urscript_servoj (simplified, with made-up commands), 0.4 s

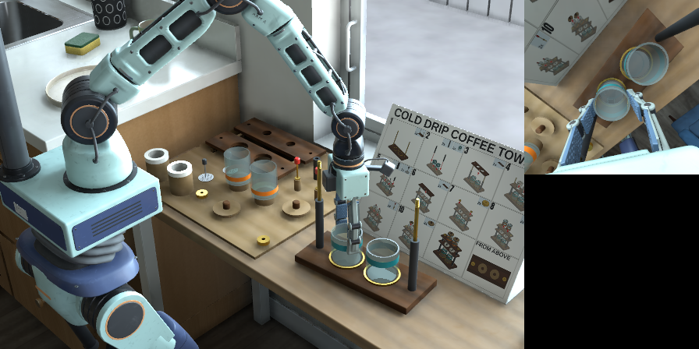R joints 34 47 -10 101 14 34 -23, 406 -333 824, 0 0 -100, -50 -87 0, 67. Torso joints 383. Base. Camera -690 -1292 1881, 57 63 -53, 73 -69 -4
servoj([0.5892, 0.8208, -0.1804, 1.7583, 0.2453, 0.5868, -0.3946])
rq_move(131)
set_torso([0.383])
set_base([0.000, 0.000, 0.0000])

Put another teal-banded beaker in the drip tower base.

rq_move(107)
